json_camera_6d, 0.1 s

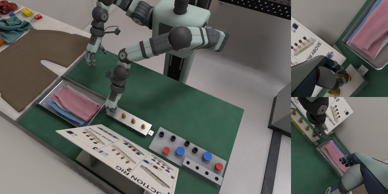R -232 -190 854, 2 52 86, -50 74 -44, 81, tips 12 -11 103, 18 88 105, 4 90 105, -11 90 102. L -158 58 841, 2 55 83, 49 -73 47, 5, tips 11 -29 104, 20 -45 105, 5 -47 106, -8 -36 47. Base. Camera 802, -1 -52 -85
{"right": {"position": [-0.232, -0.190, 0.854], "rotation": [0.865, 0.422, -0.271, -0.501, 0.745, -0.441], "gripper": 0.081, "thumb": [0.012, -0.011, 0.103], "index": [0.018, 0.088, 0.105], "middle": [0.004, 0.090, 0.105], "ring": [-0.011, 0.090, 0.102]}, "left": {"position": [-0.158, 0.058, 0.841], "rotation": [-0.872, -0.399, 0.285, 0.490, -0.733, 0.472], "gripper": 0.005, "thumb": [0.011, -0.029, 0.104], "index": [0.020, -0.045, 0.105], "middle": [0.005, -0.047, 0.106], "ring": [-0.008, -0.036, 0.047]}, "base": [0.000, 0.000, 0.000]}

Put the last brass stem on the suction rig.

{"right": {"position": [-0.232, -0.190, 0.854], "rotation": [0.865, 0.422, -0.271, -0.501, 0.745, -0.441], "gripper": 0.081, "thumb": [0.012, -0.011, 0.103], "index": [0.018, 0.089, 0.104], "middle": [0.004, 0.089, 0.105], "ring": [-0.011, 0.090, 0.102]}, "left": {"position": [-0.158, 0.060, 0.845], "rotation": [-0.871, -0.400, 0.285, 0.490, -0.733, 0.471], "gripper": 0.000, "thumb": [0.013, -0.041, 0.101], "index": [0.019, -0.040, 0.103], "middle": [0.005, -0.040, 0.102], "ring": [-0.008, -0.036, 0.047]}, "base": [0.000, 0.000, 0.000]}
